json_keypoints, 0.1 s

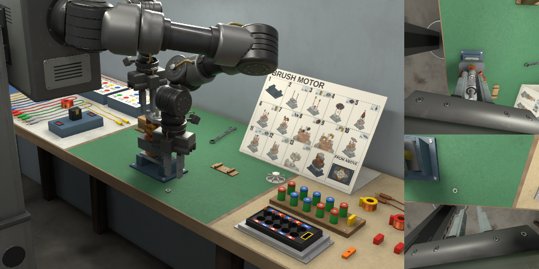R 301 -240 974, 0 0 -100, 43 -90 0, 25. L 371 -6 1073, 0 1 -100, 100 -5 0, 21. Base. Camera -483 -1360 1678, 57 72 -40, 79 -61 1
{"right": {"points": [301.1, -240.3, 1093.6, 291.3, -219.6, 973.7, 310.6, -260.3, 973.6]}, "left": {"points": [370.6, -6.7, 1193.0, 391.1, -7.0, 1073.0, 350.0, -5.0, 1073.0]}, "base": [0.0, 0.0, 0.000]}

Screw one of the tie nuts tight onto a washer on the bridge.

{"right": {"points": [300.9, -240.4, 1093.0, 291.0, -219.7, 973.1, 310.3, -260.4, 972.9]}, "left": {"points": [371.2, -6.7, 1191.9, 390.5, 0.3, 1071.9, 351.3, -12.5, 1071.9]}, "base": [-0.1, 0.0, 0.000]}
